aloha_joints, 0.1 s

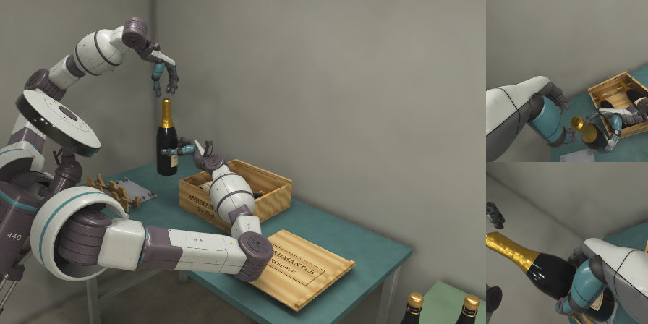R joints 105 30 -65 99 134 -29 33, 700 192 266, -57 82 1, 82 57 0, 79, tips 18 7 153, 29 106 155, 5 107 154. L joints 160 47 -79 101 86 -103 60, 695 202 493, 1 -1 -100, -99 -15 -1, 46, tips 21 -25 153, 30 -92 155, 6 -91 154. Torso joints 275. Base. Camera -406 -1176 930, 69 61 -38, 67 -74 4
[2.800, 0.821, -1.372, 1.765, 1.509, -1.795, 1.052, 0.39, 0.021, -0.025, 0.153, 0.030, -0.092, 0.155, 0.006, -0.091, 0.154, 1.824, 0.523, -1.140, 1.734, 2.336, -0.503, 0.570, 0.66, 0.018, 0.007, 0.153, 0.029, 0.106, 0.155, 0.005, 0.107, 0.154, 0.275, 0.000, 0.000, 0.000]

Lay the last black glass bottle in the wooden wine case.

[2.826, 0.796, -1.358, 1.713, 1.517, -1.823, 1.024, 0.39, 0.021, -0.024, 0.153, 0.030, -0.092, 0.155, 0.006, -0.091, 0.154, 1.828, 0.524, -1.139, 1.734, 2.336, -0.506, 0.571, 0.54, 0.029, 0.036, 0.151, 0.029, 0.088, 0.154, 0.006, 0.097, 0.153, 0.275, 0.000, 0.000, 0.000]
